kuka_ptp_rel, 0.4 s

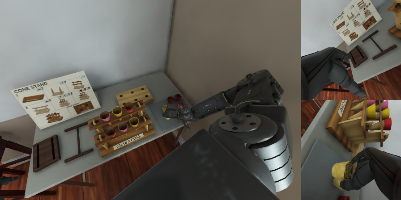R joints 45 76 -109 104 -54 -27 83, 385 -377 95, 45 -35 -82, 62 79 0, 32, tips 13 8 104, 12 69 105, 5 36 59, -8 34 52, -18 33 47. L joints -32 56 19 134 40 -64 30, 377 348 262, 0 0 -100, -100 0 0, 81, tips 13 10 103, 18 -89 104, 3 -89 105, -11 -90 102, -24 -88 86. Torso joints 930. Base. Head -34 52. Camera 115 -43 774, 51 -35 -78, -57 -82 0

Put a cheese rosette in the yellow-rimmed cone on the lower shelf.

R: PTP_REL {A1 11.44, A2 -0.09, A3 -3.73, A4 14.79, A5 27.28, A6 -7.87, A7 -25.55}
R: GRIP(17.8)
L: PTP_REL {A1 0.19, A2 0.08, A3 -0.19, A4 -0.08, A5 -0.02, A6 -0.02, A7 0.07}
